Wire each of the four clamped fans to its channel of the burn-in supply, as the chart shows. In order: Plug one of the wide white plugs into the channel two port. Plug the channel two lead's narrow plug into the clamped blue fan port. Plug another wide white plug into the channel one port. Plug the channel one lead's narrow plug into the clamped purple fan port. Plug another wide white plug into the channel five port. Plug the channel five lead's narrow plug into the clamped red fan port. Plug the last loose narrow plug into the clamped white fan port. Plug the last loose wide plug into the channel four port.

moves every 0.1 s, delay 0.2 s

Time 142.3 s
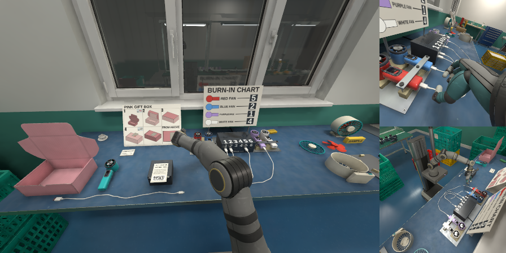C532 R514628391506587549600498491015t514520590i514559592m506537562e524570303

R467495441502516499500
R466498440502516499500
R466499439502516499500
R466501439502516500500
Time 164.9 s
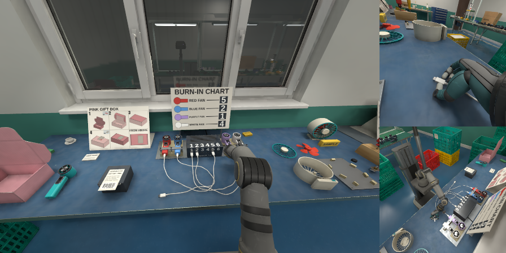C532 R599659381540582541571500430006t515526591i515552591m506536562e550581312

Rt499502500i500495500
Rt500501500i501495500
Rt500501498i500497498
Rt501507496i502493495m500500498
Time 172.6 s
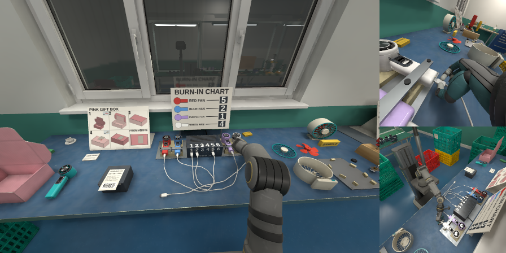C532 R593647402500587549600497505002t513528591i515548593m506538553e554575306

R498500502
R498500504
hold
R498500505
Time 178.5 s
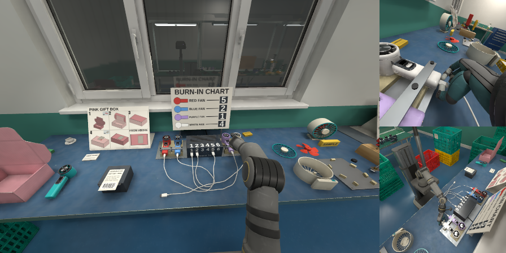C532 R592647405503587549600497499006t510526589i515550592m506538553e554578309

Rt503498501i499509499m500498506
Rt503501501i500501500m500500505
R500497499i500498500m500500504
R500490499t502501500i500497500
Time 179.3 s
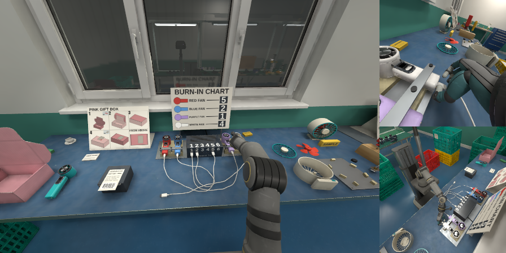C532 R593642403503587549600497499012t515522591i514558591m506536562e554575305

R501484484t499500500
hold
hold
hold
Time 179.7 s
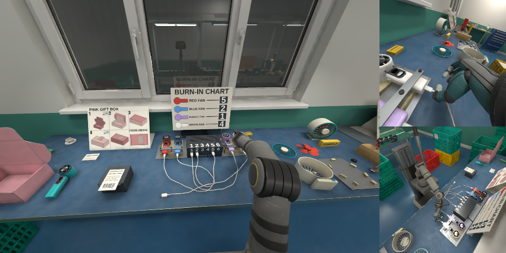C532 R593635396503587549600497499012t515522591i514557591m506536562e553569299

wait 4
R500505504502498501500
R500512508505496502500
R500522512507494502500
R500529513508494503500
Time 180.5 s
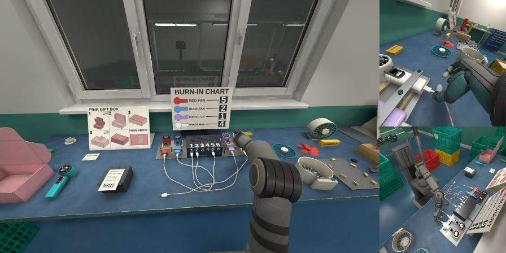C532 R593636397502587550600497500012t514522591i514557591m506536562e553569299

R500529512506495502500
R500524508
R500516505
R500511502
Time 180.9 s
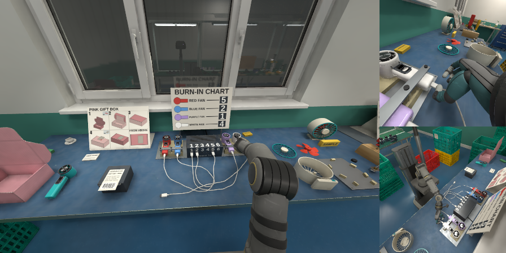C532 R593644401497582556600500506012t514522591i514557591m506536562e554572303

hold
R500503501
R500501501
hold
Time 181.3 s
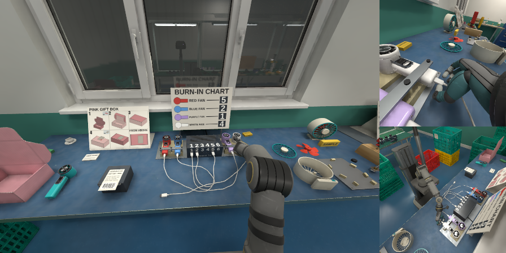C532 R593648402496582557600500506012t514522591i514557591m506536562e554574304

hold
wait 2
Rt500505500i500495500
hold
Ri500495500
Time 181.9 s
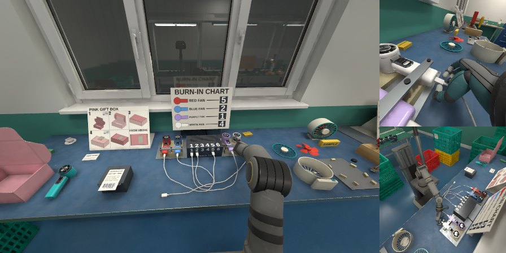C532 R593648402496582557600500506011t514523591i514556591m506536562e554574304

Ri500495500
Rt500496500i501495500
Rt500496500i501495500
Ri501495500
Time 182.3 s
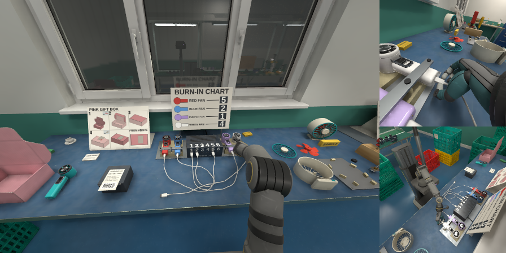C532 R593648402496582557600500506005t514526591i515550592m506536562e554574304

Ri500495500
Rt500505498i500496497
Rt501514494i502490492m500500498
Rt503521489i504484486m500500497
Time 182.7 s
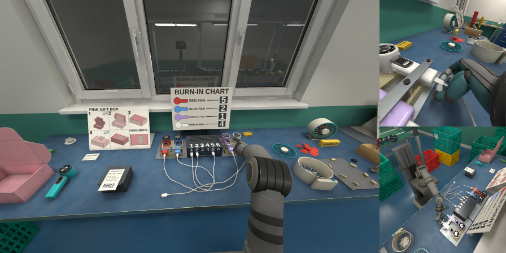C532 R593648402496582557600500506005t514523591i516546592m506536562e554574304

Rt503521488i505482485
Rt503522488i504480484m500500497
Rm500500497
Rt503521487
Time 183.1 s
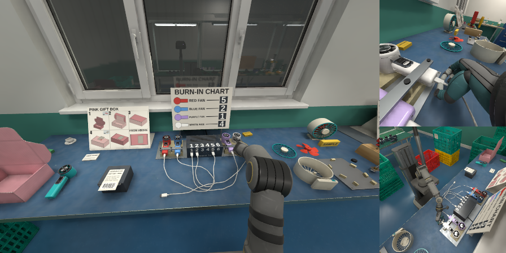C532 R593648402496582557600500506002t514527590i516546591m506536559e554574304

Ri505479483m500500497
hold
hold
R500500501500502500500m500501498
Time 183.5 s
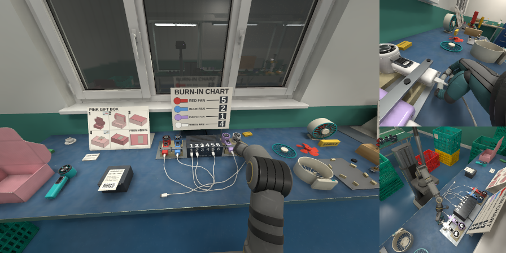C532 R593648402496582557600500506002t514527590i516546592m506536555e554574304

R499500503500503500500
R499500504500504500500
R499500505500504500500
R499500506500504500500
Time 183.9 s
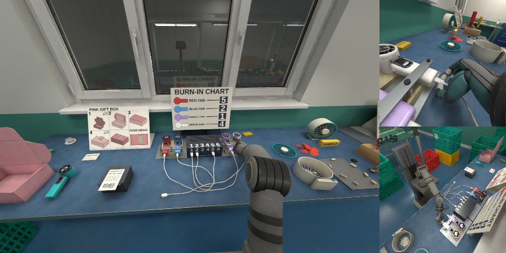C532 R593648402498582557600500504002t514527590i515546592m506537553e554574305

R498500507500504500500
R497499507
R497499508
R497499508501500500500
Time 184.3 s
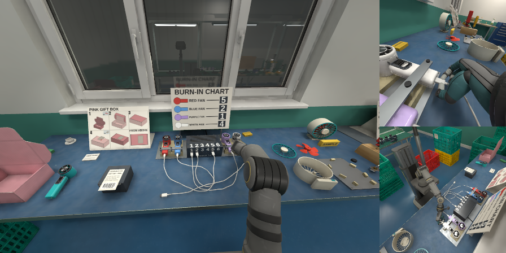C532 R593648403501582557600500499001t512528589i515547592m506537553e553575307

hold
hold
hold
hold
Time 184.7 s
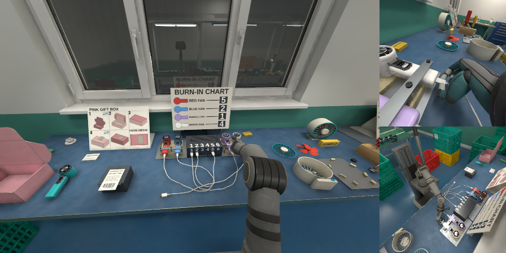C532 R590641401502582557600500497001t511528589i515547592m506537553e550568304

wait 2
R498499505
R499499503
R500499502
hold
R500500502
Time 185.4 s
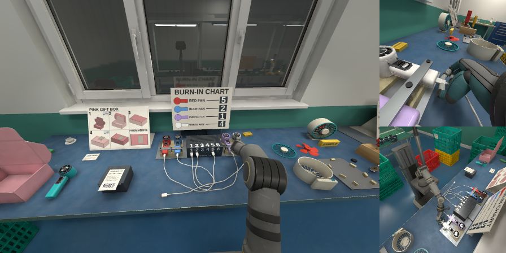C532 R593648404501582557600500498001t511528589i515547592m506537553e553575307

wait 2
Rt505516492i504483488
Rt501506498i501493497
Rt500499500i500501500
Rt500499500
Rt501498500i500502500
Rt501497500i500502500
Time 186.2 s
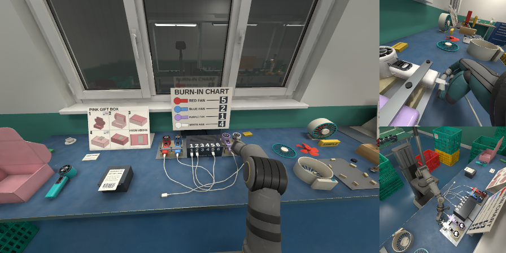C532 R593648403501582558600500498003t511527590i515548593m506537553e553575306

Rt500494501i499507499m500500501
Rt501492501i498510499m500499505
Rt502496500i499507499m500500505
Rt503500500m500500505
